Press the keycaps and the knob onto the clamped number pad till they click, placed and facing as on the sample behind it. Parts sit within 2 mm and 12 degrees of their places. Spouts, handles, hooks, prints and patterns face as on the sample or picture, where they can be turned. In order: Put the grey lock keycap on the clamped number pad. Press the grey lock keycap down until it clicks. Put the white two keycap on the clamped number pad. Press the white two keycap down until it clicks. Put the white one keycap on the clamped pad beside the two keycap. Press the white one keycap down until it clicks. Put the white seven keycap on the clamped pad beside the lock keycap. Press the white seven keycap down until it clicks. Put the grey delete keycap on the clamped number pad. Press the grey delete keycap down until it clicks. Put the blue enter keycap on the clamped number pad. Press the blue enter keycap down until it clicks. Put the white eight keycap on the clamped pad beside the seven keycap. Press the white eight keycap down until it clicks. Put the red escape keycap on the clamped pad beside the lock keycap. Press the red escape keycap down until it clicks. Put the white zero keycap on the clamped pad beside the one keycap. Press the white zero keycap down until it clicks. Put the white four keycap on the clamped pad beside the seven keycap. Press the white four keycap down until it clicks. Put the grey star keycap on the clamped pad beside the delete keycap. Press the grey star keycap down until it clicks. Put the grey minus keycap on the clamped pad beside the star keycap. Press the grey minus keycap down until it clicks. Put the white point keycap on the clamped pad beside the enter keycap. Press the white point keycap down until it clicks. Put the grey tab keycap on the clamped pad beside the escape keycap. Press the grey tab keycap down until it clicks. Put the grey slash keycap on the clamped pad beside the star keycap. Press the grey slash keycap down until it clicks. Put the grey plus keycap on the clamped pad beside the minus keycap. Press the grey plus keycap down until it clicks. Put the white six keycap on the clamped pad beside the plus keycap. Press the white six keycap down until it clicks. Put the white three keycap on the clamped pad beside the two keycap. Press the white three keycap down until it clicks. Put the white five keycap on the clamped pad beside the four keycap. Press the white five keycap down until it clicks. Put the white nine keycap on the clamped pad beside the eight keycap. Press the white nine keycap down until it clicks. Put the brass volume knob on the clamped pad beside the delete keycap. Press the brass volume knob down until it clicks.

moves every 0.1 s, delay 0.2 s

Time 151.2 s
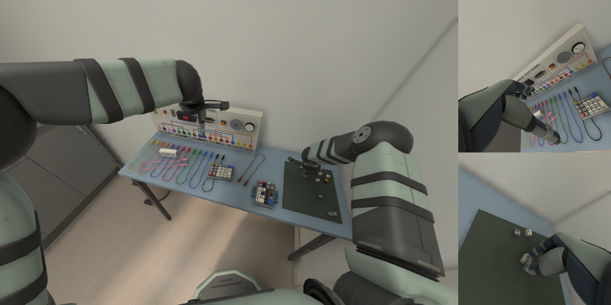C547 R597658359500600500580500559004t512527605i513552606m505537559r492534553e577552305 L476581356500600499511499401081t513510603i518411604m503411605r489410602e445516272

R468491481500490500500
R457495474500486500500
R451497469500484500500
R448498467500483500500
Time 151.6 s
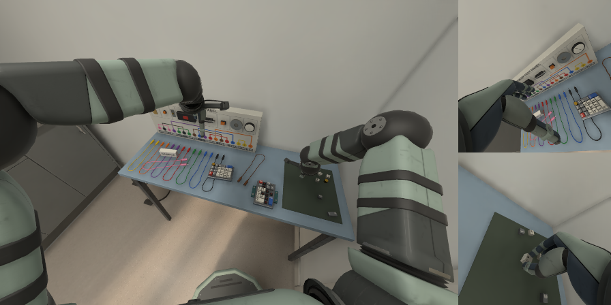C547 R583655350500600500570500572004t513527605i513552606m505537558r492535551e575545303 L476581356500600499511499401081t513510603i518411604m503411605r489410602e445516272

R448500467500483500500
R447501468500483500500e476497506
R448501468500483500500e473501507
R449502468500484500500
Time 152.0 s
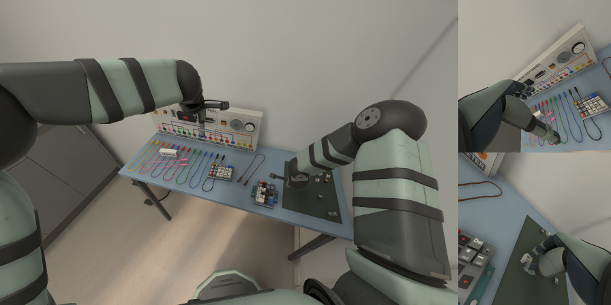C547 R564655339500600500553500585004t513527605i513552606m505537558r492535551e566542304 L476581357500600499511499401081t513510603i518411604m503411605r489410602e445516272

R454504470500485500500
R462504475500488500500
R473503483500491500500
R485502490500495500500
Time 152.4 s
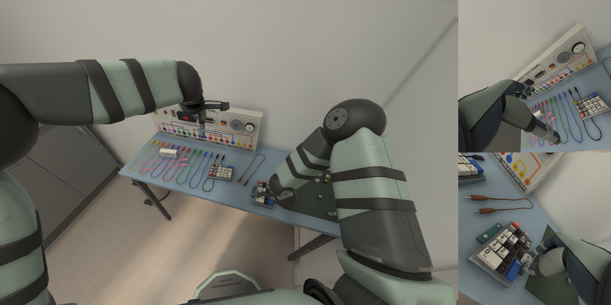C547 R546656328500600500534500594004t513527605i513552606m505537558r492535551e553543307 L477582357500600499511499401081t513510603i518411604m503411605r489410602e446516272

R494500495500498500500
hold
hold
hold
